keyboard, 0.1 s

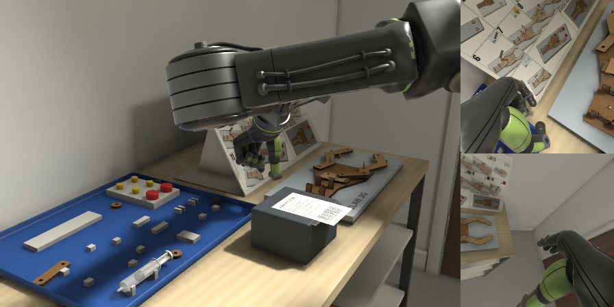R 532 88 1046, 0 100 0, -29 0 96, 96, tips 15 -12 123, 21 106 124, 4 106 125, -13 107 122, -28 104 102. L 74 386 956, 11 99 1, 43 -4 -90, 16, tips 17 -25 107, 17 -69 108, 7 -44 74, -10 -41 66, -21 -39 60. Base. Camera 450, 0 33 94, 100 0 0

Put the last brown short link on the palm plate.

L> a21 s11 q2
